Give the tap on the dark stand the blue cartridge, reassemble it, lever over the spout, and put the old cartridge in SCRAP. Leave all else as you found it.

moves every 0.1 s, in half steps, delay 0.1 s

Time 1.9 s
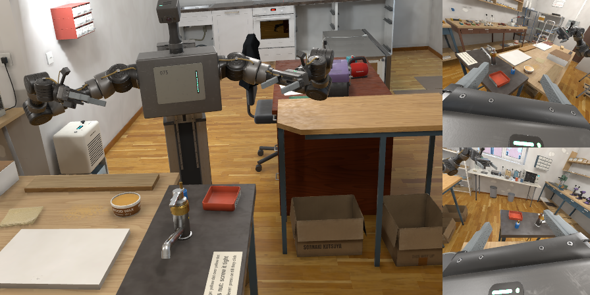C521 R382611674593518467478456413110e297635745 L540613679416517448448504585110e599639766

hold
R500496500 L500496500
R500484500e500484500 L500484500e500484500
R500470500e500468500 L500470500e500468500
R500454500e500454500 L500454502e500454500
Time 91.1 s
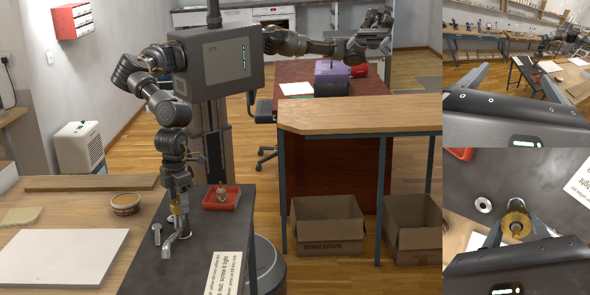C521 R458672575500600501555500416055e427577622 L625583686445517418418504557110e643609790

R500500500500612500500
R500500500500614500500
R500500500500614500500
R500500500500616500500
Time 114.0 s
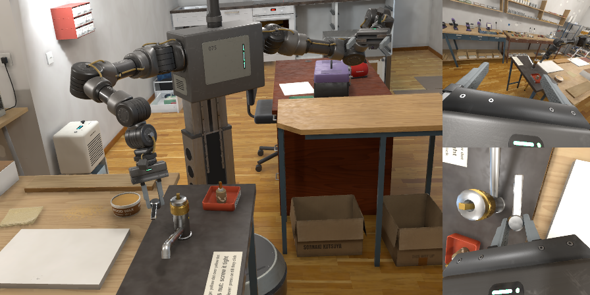C521 R439669580511595473405503470031e387581635 L625583686445517418418504557110e643609790

R561422480490514501500
R571446478490512501500
R565480480492510500500
R553506485494508500500
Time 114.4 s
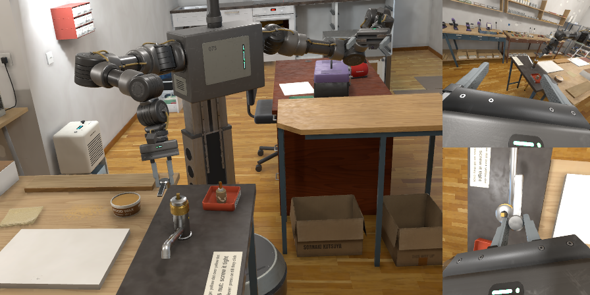C521 R450652576508593465402501480031e395572632 L625583686445517418418504557110e643609790

R529524490496506500500
R514528493496506498500
R502522498
hold
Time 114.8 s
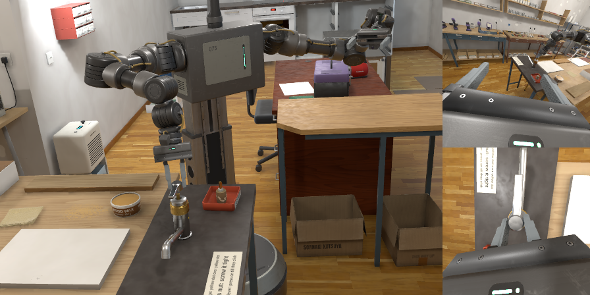C521 R458655574506592461401500485031e403574628 L625583686445517418418504557110e643609790

hold
hold
hold
hold
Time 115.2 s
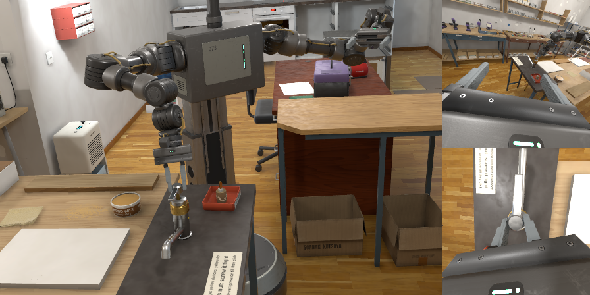C521 R458656574506592461401501486031e402574628 L625583686445517418418504557110e643609790

R498504500
R498510500500498502500
R498518500
R500524500500500500500
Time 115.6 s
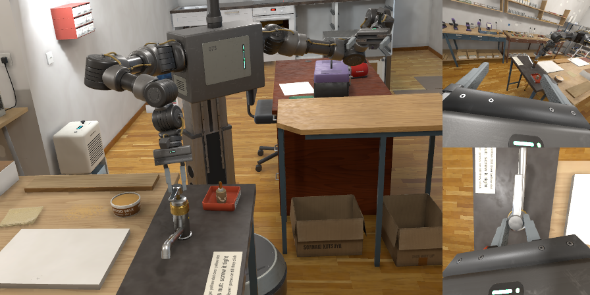C521 R458657574506592461401500485031e403575628 L625583686445517418418504557110e643609790

R500528498
R500530498
R500530496
R502538494
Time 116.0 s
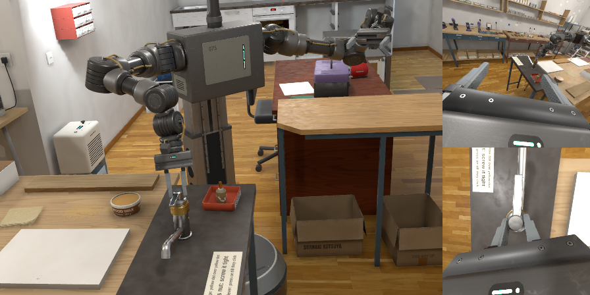C521 R458661574506592461401500485031e403577628 L625583687445516418418504557110e643609790

R500540494
R500540494
R502540494
L501502488
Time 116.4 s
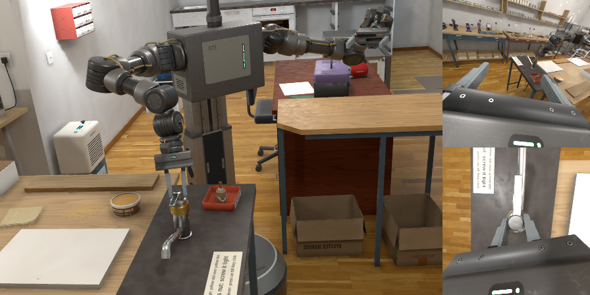C521 R458661574506591459401500486031e403578628 L624583688445516418418504557110e643609790

R502536494
R502522496
R502508498
R500500500 L499502488
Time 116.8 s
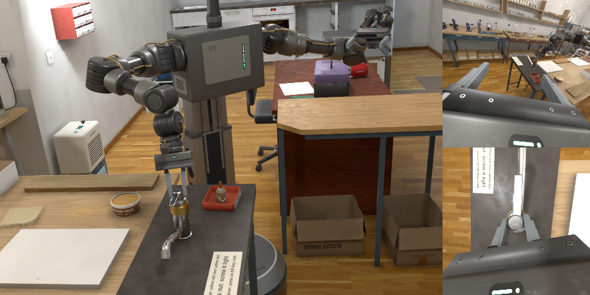C521 R458661574506591459401500486031e403578627 L625583687445516418418504557110e643609790

R500496500
R502494500
R502494500
hold
hold
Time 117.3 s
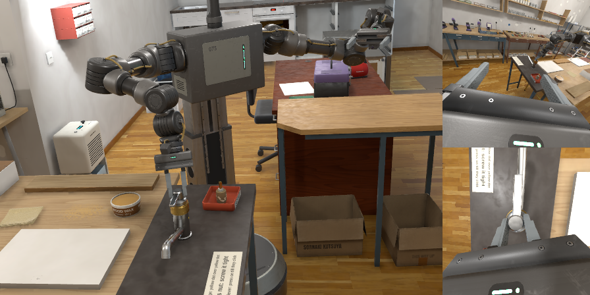C521 R458661574506592461401500486031e403577628 L625583686445517418418504557110e643609790

R502494500500498500531
hold
hold
hold
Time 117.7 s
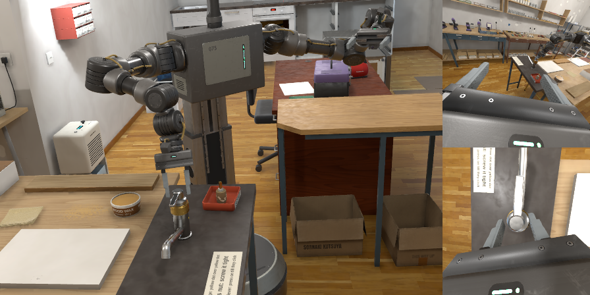C521 R458660574506592461401500485058e403577628 L625583686445517418418504557110e643609790

R498498500
R498484500e500484502
R500466502
R500448508
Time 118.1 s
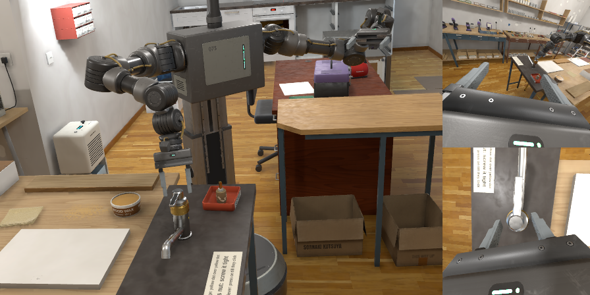C521 R458658574506592461401500485062e403576628 L625583686445517418418504557110e643609790

R499440516
R496436534
R493442551
R490454559e477470517
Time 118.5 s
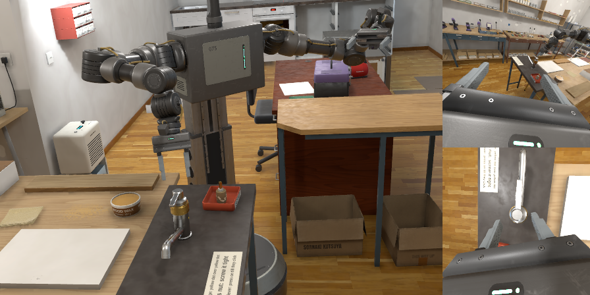C521 R457646579506592461401500485062e400570630 L625583686445517418418504557110e643609790

R490464557e483464517
R493472551e487468515
R497480540
R497490522
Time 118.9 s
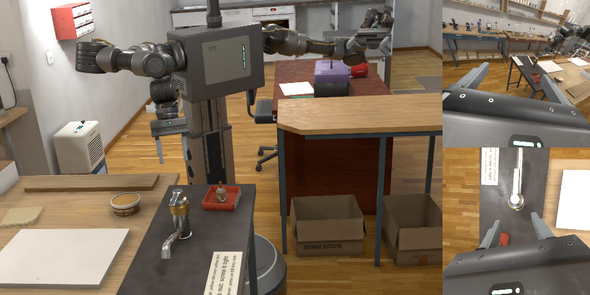C521 R456639589506592460401500485062e396564633 L625583686445517418418504557110e643609790

hold
hold
hold
hold
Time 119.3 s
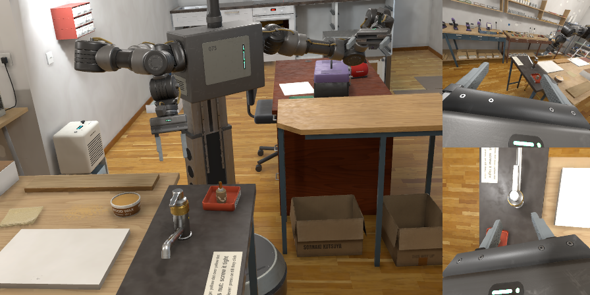C521 R455638591506592461401500485062e395563634 L625583686445517418418504557110e643609790

hold
hold
hold
hold
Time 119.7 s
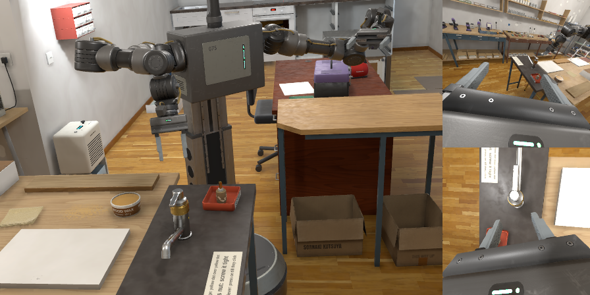C521 R455638591506592461401500485062e395563634 L625583686445517418418504557110e643609790

hold
hold
hold
hold
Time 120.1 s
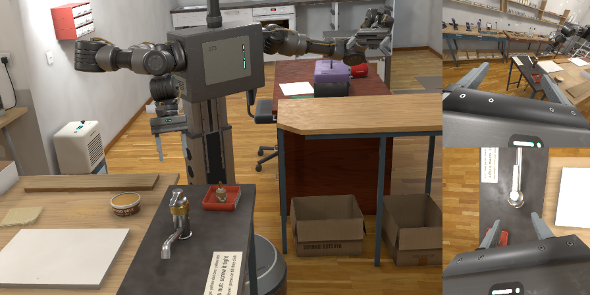C521 R455638591506592461401500485062e395563634 L625583686445517418418504557110e643609790

done
